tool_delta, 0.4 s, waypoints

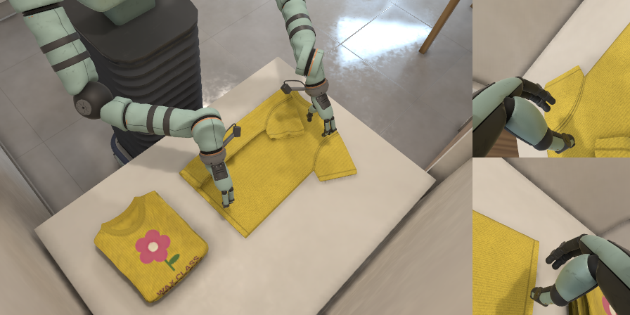R 2 917 406, 0 100 0, 32 0 -95, 41, tips 13 15 105, 18 67 105, 3 68 105. L 273 917 622, 0 100 1, -63 -1 77, 49, tips 13 -9 105, 17 -72 106, 3 -69 105. Base. Camera 996, 3 87 49, 100 -4 0

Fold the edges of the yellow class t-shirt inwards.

R499500499500500500504t500497500i500501500m500499500 L499501499501500500492t500493500i500506500m500503500 B500500500
